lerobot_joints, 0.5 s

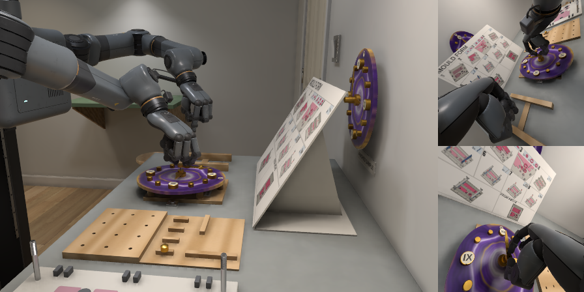R joints 81 55 -91 126 47 -89 119, 528 -81 54, 0 -1 -100, 90 -43 0, 1, tips 17 33 108, 25 57 110, 6 45 63, -14 43 57. L joints 68 87 -71 115 -89 43 -172, 507 156 101, 0 0 -100, -80 60 0, 0, tips 23 -44 81, 24 -48 124, 6 -44 75, -13 -40 67. Torso joints 624. Base. Camera 765 -876 313, -17 95 -25, 98 18 0
{"right_j1.pos": 80.6, "right_j2.pos": 55.5, "right_j3.pos": -91.2, "right_j4.pos": 125.9, "right_j5.pos": 47.0, "right_j6.pos": -88.7, "right_j7.pos": 118.9, "right_grip.pos": 1, "right_thumb_x.pos": 16.6, "right_thumb_y.pos": 33.1, "right_thumb_z.pos": 107.8, "right_index_x.pos": 24.8, "right_index_y.pos": 56.6, "right_index_z.pos": 109.5, "right_middle_x.pos": 5.6, "right_middle_y.pos": 44.6, "right_middle_z.pos": 63.1, "right_ring_x.pos": -13.6, "right_ring_y.pos": 42.9, "right_ring_z.pos": 56.6, "left_j1.pos": 67.6, "left_j2.pos": 87.4, "left_j3.pos": -70.6, "left_j4.pos": 114.8, "left_j5.pos": -89.3, "left_j6.pos": 43.2, "left_j7.pos": -172.4, "left_grip.pos": 0, "left_thumb_x.pos": 23.2, "left_thumb_y.pos": -43.8, "left_thumb_z.pos": 80.8, "left_index_x.pos": 23.5, "left_index_y.pos": -47.6, "left_index_z.pos": 124.0, "left_middle_x.pos": 5.6, "left_middle_y.pos": -43.8, "left_middle_z.pos": 75.3, "left_ring_x.pos": -13.1, "left_ring_y.pos": -40.1, "left_ring_z.pos": 67.1, "t1.pos": 623.7, "forward.pos": 0.0, "left.pos": 0.0, "turn_left.pos": 0.0}

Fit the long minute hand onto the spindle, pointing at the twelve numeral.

{"right_j1.pos": 80.1, "right_j2.pos": 55.2, "right_j3.pos": -91.5, "right_j4.pos": 125.6, "right_j5.pos": 46.3, "right_j6.pos": -88.4, "right_j7.pos": 119.1, "right_grip.pos": 1, "right_thumb_x.pos": 20.5, "right_thumb_y.pos": 47.6, "right_thumb_z.pos": 100.2, "right_index_x.pos": 23.9, "right_index_y.pos": 43.4, "right_index_z.pos": 101.0, "right_middle_x.pos": 5.6, "right_middle_y.pos": 44.6, "right_middle_z.pos": 63.0, "right_ring_x.pos": -13.5, "right_ring_y.pos": 43.0, "right_ring_z.pos": 56.7, "left_j1.pos": 67.6, "left_j2.pos": 87.3, "left_j3.pos": -70.6, "left_j4.pos": 114.8, "left_j5.pos": -89.3, "left_j6.pos": 43.2, "left_j7.pos": -172.4, "left_grip.pos": 0, "left_thumb_x.pos": 23.2, "left_thumb_y.pos": -44.1, "left_thumb_z.pos": 80.8, "left_index_x.pos": 23.5, "left_index_y.pos": -46.1, "left_index_z.pos": 123.8, "left_middle_x.pos": 5.6, "left_middle_y.pos": -43.8, "left_middle_z.pos": 75.2, "left_ring_x.pos": -13.0, "left_ring_y.pos": -40.1, "left_ring_z.pos": 67.3, "t1.pos": 623.7, "forward.pos": 0.0, "left.pos": 0.0, "turn_left.pos": 0.0}
